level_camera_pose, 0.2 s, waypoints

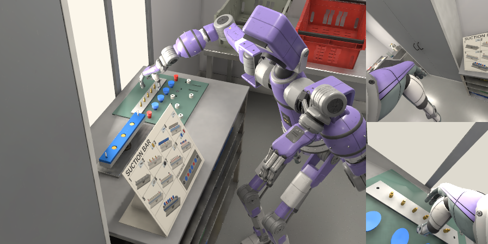R -168 1189 1798, -1 100 0, -94 -1 34, 64, tips 15 7 124, 24 86 125, 7 87 125, -10 40 66. L 263 812 832, 0 100 0, 87 0 49, 96, tips 15 12 123, 21 -106 124, 4 -106 125, -13 -107 122. Base. Camera 2033, 0 62 79, 100 0 0
R458797699499600500406499534064t500500500i500500500m500500500r500500500 L566703458500600500587500549096t500500500i500500500m500500500r500500500 B500500500

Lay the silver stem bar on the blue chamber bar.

R457800699500600500406500535064t499500500r500500499
